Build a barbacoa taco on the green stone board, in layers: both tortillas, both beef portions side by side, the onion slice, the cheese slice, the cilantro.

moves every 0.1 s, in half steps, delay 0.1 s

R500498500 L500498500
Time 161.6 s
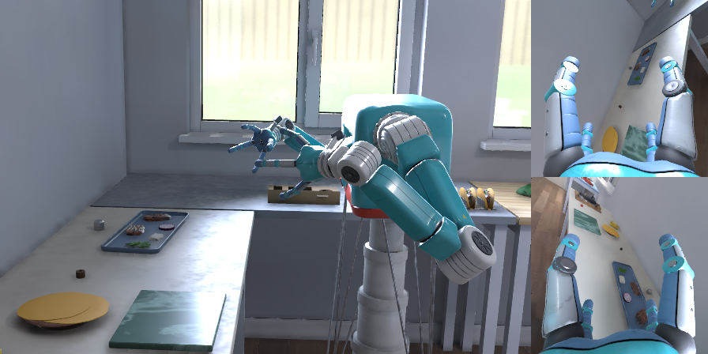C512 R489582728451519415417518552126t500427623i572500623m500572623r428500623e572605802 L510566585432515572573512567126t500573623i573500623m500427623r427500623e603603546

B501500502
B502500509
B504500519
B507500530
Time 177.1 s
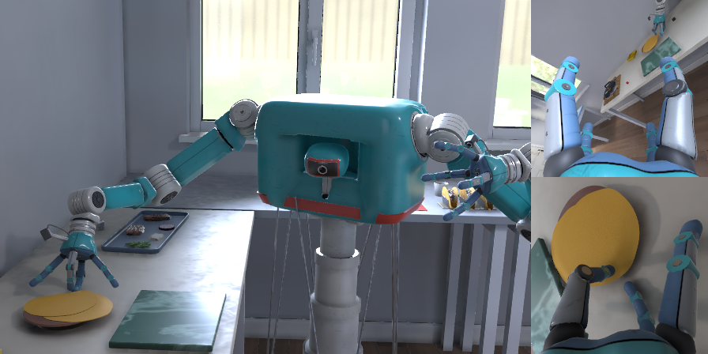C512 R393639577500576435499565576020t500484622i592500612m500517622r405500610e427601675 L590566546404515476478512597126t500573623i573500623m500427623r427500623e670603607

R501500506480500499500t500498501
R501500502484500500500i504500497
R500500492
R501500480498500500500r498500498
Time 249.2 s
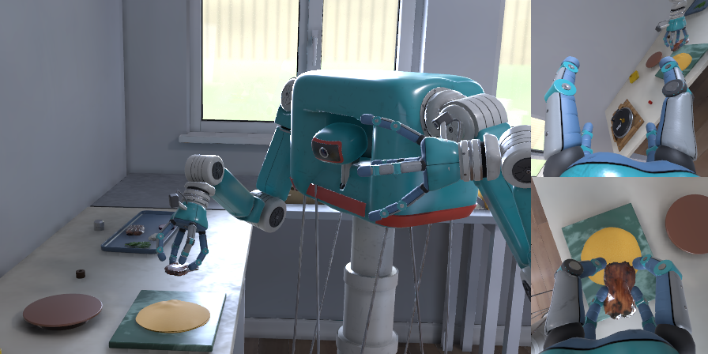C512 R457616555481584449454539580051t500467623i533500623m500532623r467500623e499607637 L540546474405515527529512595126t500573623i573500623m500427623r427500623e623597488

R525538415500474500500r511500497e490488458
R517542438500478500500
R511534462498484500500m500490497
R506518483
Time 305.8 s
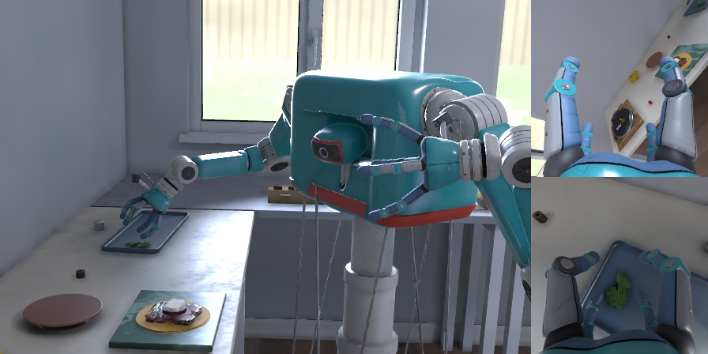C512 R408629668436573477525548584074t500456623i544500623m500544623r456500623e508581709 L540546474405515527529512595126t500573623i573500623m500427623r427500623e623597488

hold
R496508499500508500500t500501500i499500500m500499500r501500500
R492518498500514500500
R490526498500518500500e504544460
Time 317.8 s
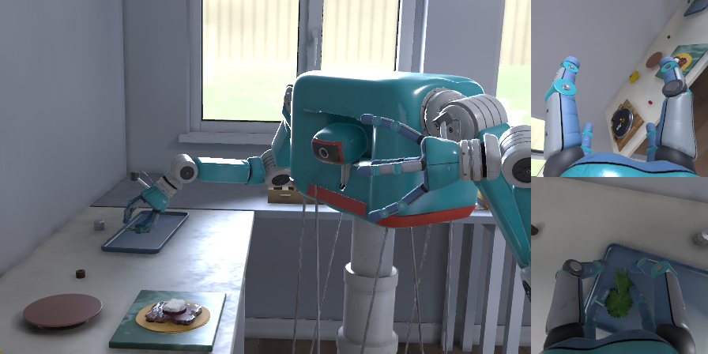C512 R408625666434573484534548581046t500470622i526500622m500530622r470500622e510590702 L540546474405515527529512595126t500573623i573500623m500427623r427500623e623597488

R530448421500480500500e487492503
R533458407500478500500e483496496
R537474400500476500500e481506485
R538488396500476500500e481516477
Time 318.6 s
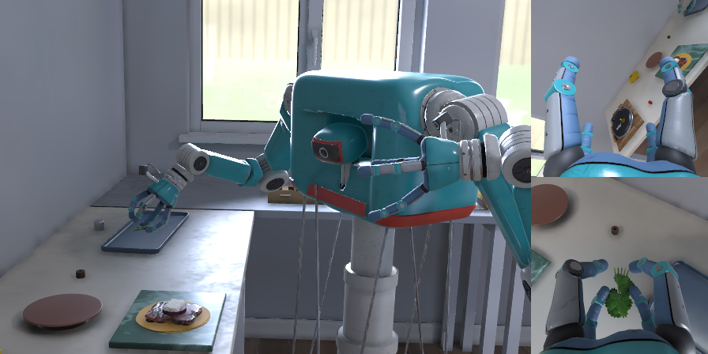C512 R423615625442573464507548588046t500470622i526500622m500530622r470500622e504597691 L540546474405515527529512595126t500573623i573500623m500427623r427500623e623596488

R540498396500478498500
R538498396498476500500
R538498396500476500500e474516446
R538498396500478500500e471514443
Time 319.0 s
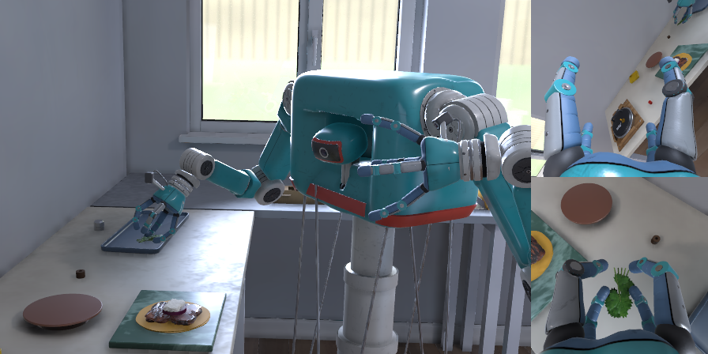C512 R431615603449573455492548587046t500470622i526500622m500530622r470500622e499601679 L540546474405515527529512595126t500573623i573500623m500427623r427500623e623596488

R538496396500478500500e471512440
R538498396498478500500e475510434
R538498396500478500500e475508432
R540498396500478500500e476506428
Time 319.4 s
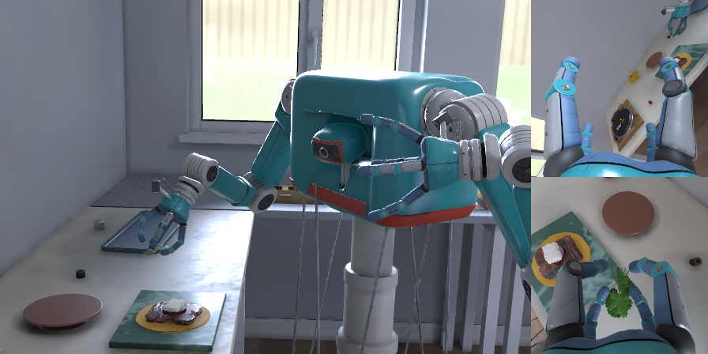C512 R441615577458573447476548585046t500470622i526500622m500530622r470500622e493604665 L540546474405515527529512595126t500573623i573500623m500427623r427500623e623597488

R540498396500478500500e479502427
R538498394499478498500e479498425
R537500398498478500500e481496427
R535520408500478500500e490496440
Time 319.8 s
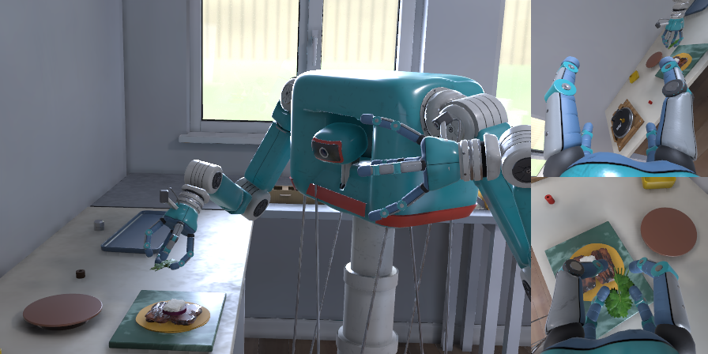C512 R448615557466573441464548580046t500470622i526500622m500530622r470500622e488603649 L540546474405515527529512595126t500573623i573500623m500427623r427500623e623597488

R529542423500480500500
R518548453500486500500
R509544480500492500500m500496499
R502524492t500498501i502500501m500499500r502500500
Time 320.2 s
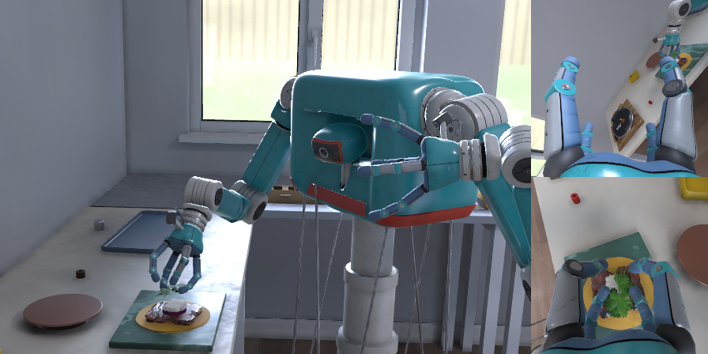C512 R453624543474574438454547575046t500470622i526500622m500530622r470500622e489604643 L540546474405515527529512595126t500573623i573500623m500427623r427500623e623596488

R499504496t500496500i506500501m500503500r498500500
R499492498t500489501i514500502m500511501r490500501
R499492498i513500501m500511501r489500501
Rm500509500r490500500
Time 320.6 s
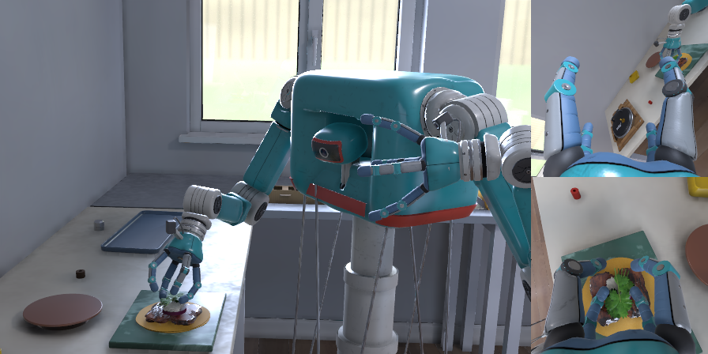C512 R453626542474574437454548575058t500463623i534500623m500535623r465500623e489603642 L540546474405515527529512595126t500573623i573500623m500427623r427500623e623596488

Ri505500500m500504500r495500500
Rr499500500
hold
R502494500
R501476502
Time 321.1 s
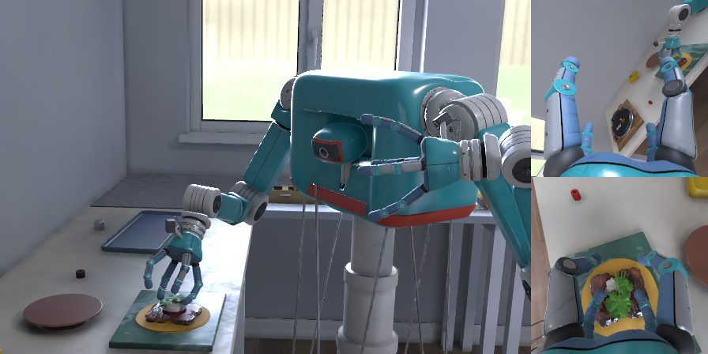C512 R453625542474573437454548575068t500459623i541500623m500541623r459500623e489603642 L540546474405515527529512595126t500573623i573500623m500427623r427500623e623596488

R505454505t500496500i504500500m500504500r496500500
R515438522t500487500i512500500m500512500r488500500e488496514
R527430542t500480500i520500500m500520500r480500500e491498527
R536426554e496500532
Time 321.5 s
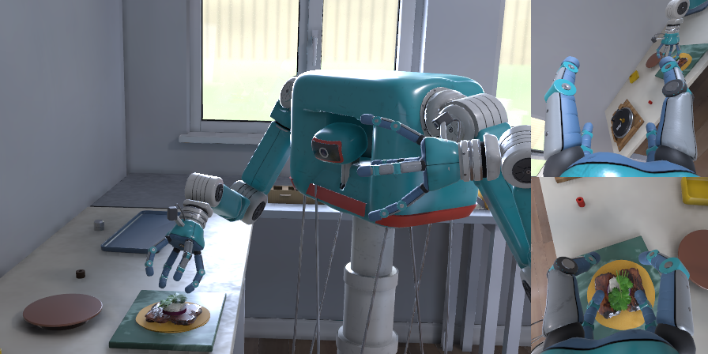C512 R455616545474573437454548575083t500451624i547500624m500548624r453500624e487603644 L540546474405515527529512595126t500573623i573500623m500427623r427500623e623597488

R539426559
R539428559
R539428559
R538430557
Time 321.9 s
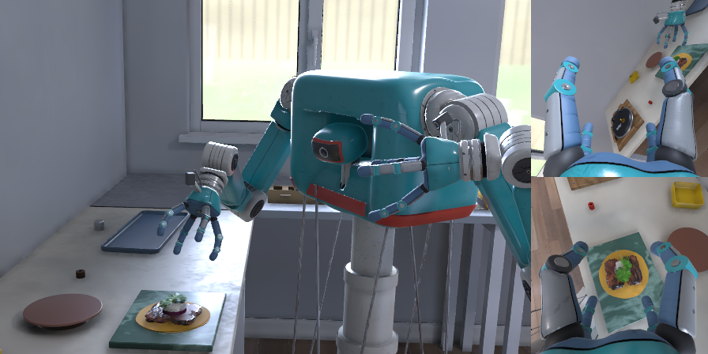C512 R464600557474573437454548575109t500439623i561500623m500561623r439500623e487603649 L540546474405515527529512595126t500573623i573500623m500427623r427500623e623596488

R537436552e487494509
R529448540e485492503
R520462529e490494500
R511480515e496498499
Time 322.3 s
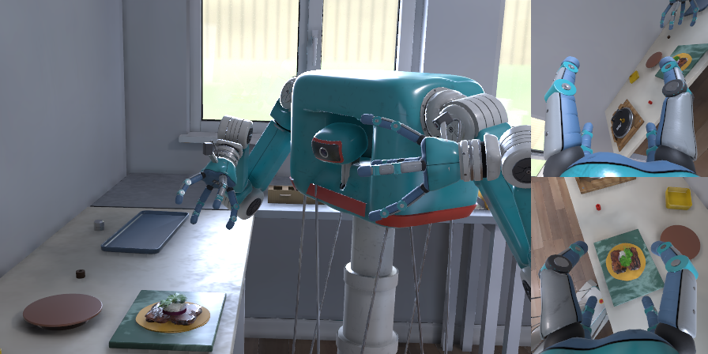C512 R470588568474573437454548575109t500439623i561500623m500561623r439500623e485601650 L540546474405515527529512595126t500573623i573500623m500427623r427500623e623596488

hold
hold
hold
hold
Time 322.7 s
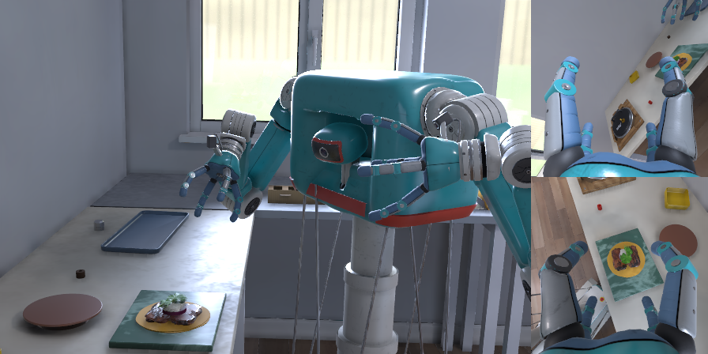C512 R471587569474574437454548575109t500439623i561500623m500561623r439500623e484601650 L540546474405515527529512595126t500573623i573500623m500427623r427500623e623596488

hold
hold
hold
hold
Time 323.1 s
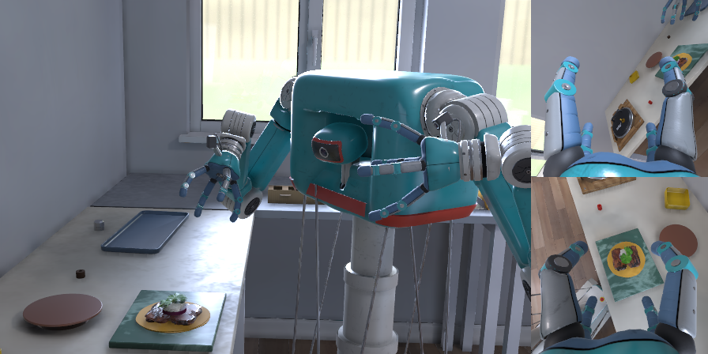C512 R471587569474574437454548575109t500439623i561500623m500561623r439500623e484601650 L540546474405515527529512595126t500573623i573500623m500427623r427500623e623596488

hold
hold
hold
hold
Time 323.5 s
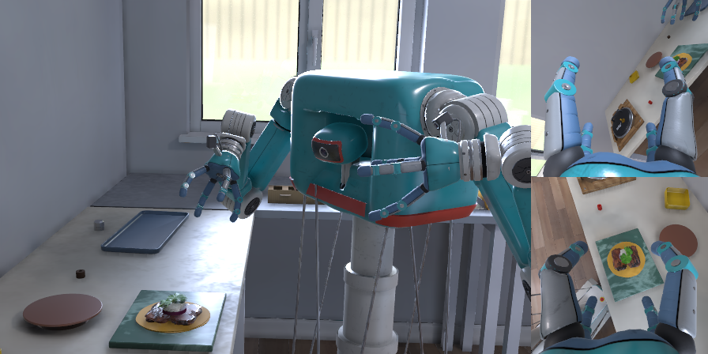C512 R471587569474574437454548575109t500439623i561500623m500561623r439500623e484601650 L540546474405515527529512595126t500573623i573500623m500427623r427500623e623596488

done
